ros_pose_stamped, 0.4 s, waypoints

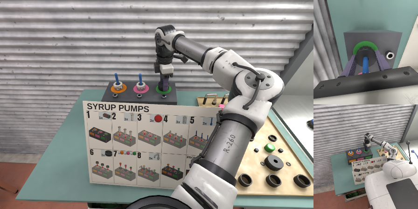R 820 -20 155, 0 0 -100, -97 -22 0, 51. Base. Camera 252 1 567, 72 2 -69, 2 -100 0
pose: {position: {x: 0.8204, y: -0.0205, z: 0.1546}, orientation: {x: 0.783, y: -0.623, z: 0.002, w: 0.001}}
gripper: {position: 0.0507}
base: {forward: 0.0000, left: 0.0000, turn_left: 0.000}

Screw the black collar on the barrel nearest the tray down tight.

pose: {position: {x: 0.8211, y: -0.0197, z: 0.1551}, orientation: {x: 0.674, y: -0.739, z: 0.001, w: -0.001}}
gripper: {position: 0.0421}
base: {forward: -0.0001, left: -0.0001, turn_left: 0.000}
